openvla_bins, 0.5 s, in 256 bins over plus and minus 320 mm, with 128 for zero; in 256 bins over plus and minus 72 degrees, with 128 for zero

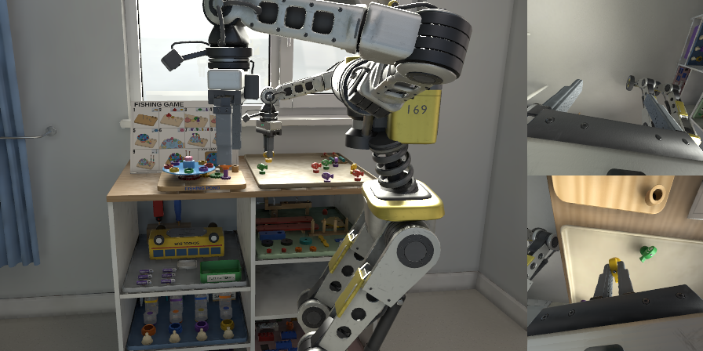R 18 -80 1700, 0 97 24, -46 -21 86, 11. L -52 -42 723, -1 97 24, 6 -24 97, 110. Base. Camera 1197, 1 -97 -24

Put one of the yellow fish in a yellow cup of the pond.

72 118 125 128 191 144 0 128 128 128 128 128 128 255 128 128 128
